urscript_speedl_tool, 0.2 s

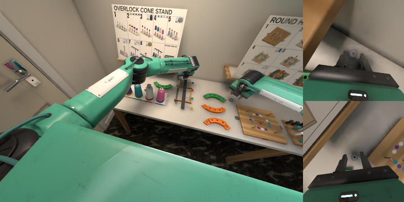R 568 529 429, 39 89 25, 56 -1 -83, 42. L 239 554 639, -3 89 46, 100 0 7, 42. Base. Camera 587, 0 81 58, 100 0 0

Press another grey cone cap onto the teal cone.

speedl(in_tool([0.000, 0.000, 0.000, 0.00, 0.00, 0.00]), a=5) # right
rq_move(158) # right
speedl(in_tool([0.005, 0.000, 0.060, 0.00, 0.00, 0.00]), a=5) # left
rq_move(157) # left
set_base([0.000, 0.000, 0.00])
